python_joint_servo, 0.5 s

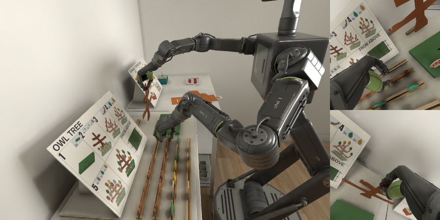R joints 95 14 -90 75 -123 71 -116, 635 -5 233, 9 1 -100, 99 5 9, 0, tips 15 39 124, 23 51 125, 5 52 125, -10 42 56, -22 42 51. L joints 47 52 -61 116 31 -72 65, 498 207 74, 5 -6 -100, -100 -6 -5, 21, tips 15 -29 124, 24 -65 125, 7 -64 125, -10 -40 66, -21 -39 59. Torso joints 444. Base. Camera 339 877 554, 20 -87 -44, -98 -19 -7
right.servo_j([1.649, 0.240, -1.570, 1.307, -2.152, 1.237, -2.016])
right.gripper.move(0.000)
right.move_thumb(0.015, 0.039, 0.124)
right.move_index(0.023, 0.051, 0.125)
right.move_middle(0.005, 0.052, 0.125)
right.move_ring(-0.010, 0.042, 0.056)
right.move_little(-0.022, 0.042, 0.051)
left.servo_j([0.827, 0.910, -1.064, 2.019, 0.545, -1.256, 1.133])
left.gripper.move(0.021)
left.move_thumb(0.015, -0.029, 0.124)
left.move_index(0.024, -0.065, 0.125)
left.move_middle(0.007, -0.064, 0.125)
left.move_ring(-0.010, -0.040, 0.066)
left.move_little(-0.021, -0.039, 0.059)
torso.move(0.444)
base.move(0.000, 0.000, 0.000)

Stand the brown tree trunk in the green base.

right.servo_j([1.681, 0.359, -1.580, 1.749, -2.176, 1.453, -1.717])
right.move_thumb(0.018, 0.061, 0.114)
right.move_index(0.020, 0.038, 0.119)
right.move_middle(0.005, 0.043, 0.120)
right.move_ring(-0.010, 0.043, 0.056)
right.move_little(-0.021, 0.042, 0.051)
left.servo_j([0.827, 0.910, -1.064, 2.015, 0.545, -1.255, 1.131])
left.move_thumb(0.015, -0.028, 0.124)
left.move_middle(0.006, -0.064, 0.125)
left.move_ring(-0.010, -0.040, 0.065)
left.move_little(-0.022, -0.039, 0.059)
